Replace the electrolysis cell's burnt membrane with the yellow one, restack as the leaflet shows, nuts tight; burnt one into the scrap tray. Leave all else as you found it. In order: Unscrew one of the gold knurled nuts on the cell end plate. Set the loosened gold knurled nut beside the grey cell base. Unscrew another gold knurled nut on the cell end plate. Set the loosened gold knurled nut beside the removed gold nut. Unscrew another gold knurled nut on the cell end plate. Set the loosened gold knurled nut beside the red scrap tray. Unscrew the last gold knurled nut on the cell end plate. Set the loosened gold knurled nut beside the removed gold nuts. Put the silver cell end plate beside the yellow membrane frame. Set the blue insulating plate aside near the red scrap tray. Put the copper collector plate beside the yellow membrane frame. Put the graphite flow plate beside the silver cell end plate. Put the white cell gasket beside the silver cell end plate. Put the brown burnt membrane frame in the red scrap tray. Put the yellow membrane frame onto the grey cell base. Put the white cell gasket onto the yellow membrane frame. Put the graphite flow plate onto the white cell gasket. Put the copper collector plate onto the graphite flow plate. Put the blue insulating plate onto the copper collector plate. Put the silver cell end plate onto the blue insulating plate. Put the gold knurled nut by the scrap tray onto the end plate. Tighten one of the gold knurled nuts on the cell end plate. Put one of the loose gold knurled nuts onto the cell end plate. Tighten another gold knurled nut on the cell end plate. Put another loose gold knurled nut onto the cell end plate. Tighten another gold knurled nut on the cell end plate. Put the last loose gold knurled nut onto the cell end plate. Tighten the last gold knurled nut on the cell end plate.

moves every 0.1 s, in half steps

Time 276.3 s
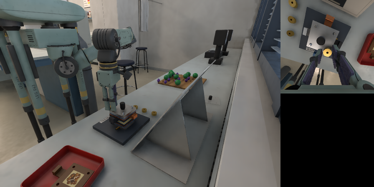C525 R474570372500600500487500401030e482512462

R498500500500382500500e500500500
R498498500500398500492e507514497
R500500500500480500500e515536495
R502502500500570500500
R502502500500610500500
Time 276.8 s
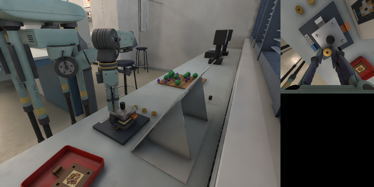C525 R474570372500600500526500404025e485518461

R500502500500620500500
R500502500500618500496e507520496
R500502500500620500500
R502502500500618500500e500502500
R502502500500618500500e500502500
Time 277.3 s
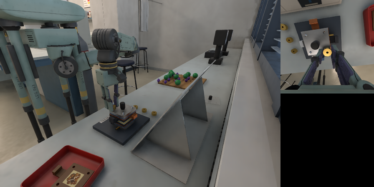C525 R474570372500600500424500435024e487524460

R500502500500616500500e498492501
R500502500500620500500e500502498
R500502500500620500500e498496500
R500502500500616500500e502506500
R500502500500618500500e500498500
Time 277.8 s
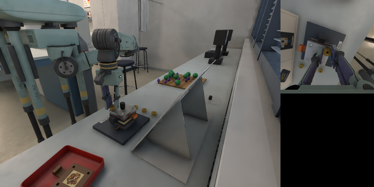C525 R474570372500600500408500539024e487524460

R500502500500620500500e502506499
R500502500500620500500e498494501
R500502500500618500500e500500500
R500502500500620500500e500498502
R500502500500604500510e500500498
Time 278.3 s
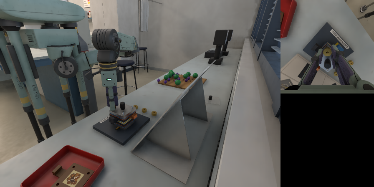C525 R474570372500600500495500600024e487524460

R500502500500520500505
R500500500500430500500
R500498500500388500500
R500498500500384500500
R502500500500380500500
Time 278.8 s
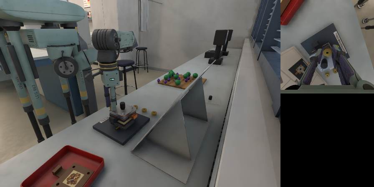C525 R474570372500600500448500586029e484515461

R502500500498380500500e490482506
R500500500498384500500e500502502
R500500500500382500500e500500500
R500500500500382500500e500502498
R500500500500384500500e498496500
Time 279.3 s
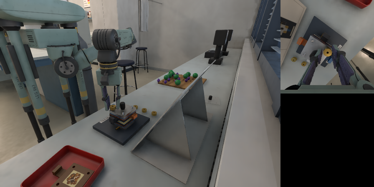C525 R474570372500600500400500490029e483513462

R500500502500382500500e499498498
R500498502500384500500e496492501
R500500500500382500500e500500500
R500500500500380500500e500502498
R498500500500382500500e500500498
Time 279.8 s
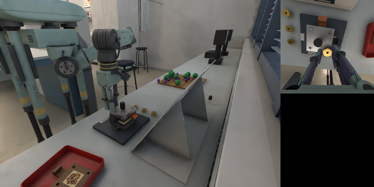C525 R474570372500600500465500406029e482512462

R500498500500382500500e502504499
R500500500500382500500e500498500
R500502500500400500492e504510499
R500500500500480500500e515536495
R500500500500570500500
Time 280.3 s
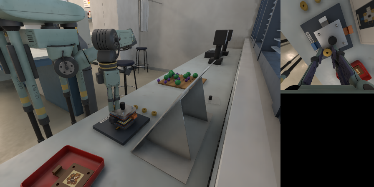C525 R474570372500600500544500410025e484515461

R500500500500612500500
R500500500500620500500
R500500500500616500496e507522497
R500500500500616500500e503510497
R500500500500618500500e500500502
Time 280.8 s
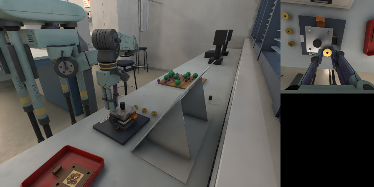C525 R474570372500600500441500420024e487524460

R500500500500618500500e500502498
R500500500500620500500e498496500
R500500500500620500500e500502498
R500500500500620500500e500498502
R500500500500618500500e502506499
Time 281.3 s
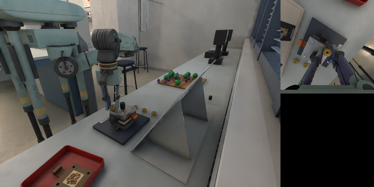C525 R474570372500600500402500519024e487524460

R500500500500616500500e500498502
R500500500500616500500e500502498
R502500500500618500500e498494500
R502500500500618500500e500500498
R500500500500616498500e500496500
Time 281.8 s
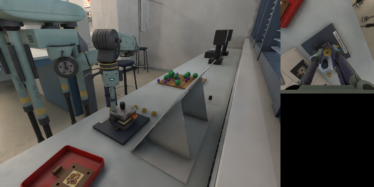C525 R473570372499600500473500596024e487524460

R500500500500610498500e502504499
R502500500500568500500
R502500500500524500500
hold
hold
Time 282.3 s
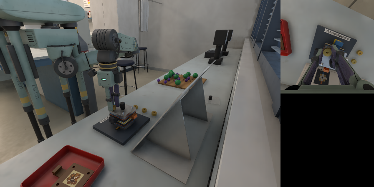C525 R473570372500600500526500597024e487525459

R502500499500450500510
R502500499500400500505
R500500500500382500500
R500500502500382500500
R500500500500382500500
